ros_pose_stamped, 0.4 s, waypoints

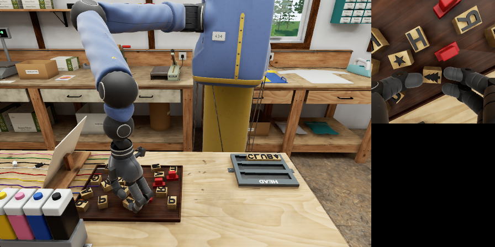R 898 -209 28, -1 -1 -100, 35 94 -1, 32, tips 0 -28 159, 15 27 160, -15 27 160. Base. Camera 1360 93 554, -87 -23 -44, -25 97 0
pose: {position: {x: 0.8984, y: -0.2093, z: 0.0275}, orientation: {x: -0.179, y: -0.984, z: 0.006, w: 0.002}}
gripper: {position: 0.0324}
thumb: {thumb_x: 0.0000, thumb_y: -0.0283, thumb_z: 0.1589}
index: {index_x: 0.0152, index_y: 0.0266, index_z: 0.1599}
middle: {middle_x: -0.0152, middle_y: 0.0267, middle_z: 0.1603}
base: {forward: 0.0000, left: 0.0000, turn_left: 0.000}

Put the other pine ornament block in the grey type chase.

pose: {position: {x: 0.8982, y: -0.2086, z: 0.0248}, orientation: {x: -0.179, y: -0.984, z: 0.002, w: 0.000}}
gripper: {position: 0.0302}
thumb: {thumb_x: 0.0000, thumb_y: -0.0248, thumb_z: 0.1589}
index: {index_x: 0.0152, index_y: 0.0246, index_z: 0.1599}
middle: {middle_x: -0.0152, middle_y: 0.0248, middle_z: 0.1603}
base: {forward: 0.0000, left: 0.0001, turn_left: 0.000}
